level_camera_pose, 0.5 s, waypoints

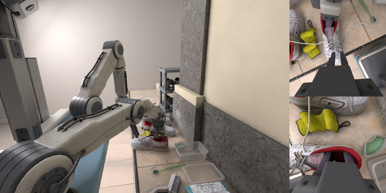R 76 544 820, 7 95 30, 95 3 -32, 39. L -65 481 816, 34 94 -5, -24 4 -97, 16. Camera 579, -1 27 96, 100 3 0
R519636455507595530595503468039 L484620454534594495476504403016

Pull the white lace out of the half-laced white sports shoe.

R519637455506595531595504468041 L485624454534594495476504403000
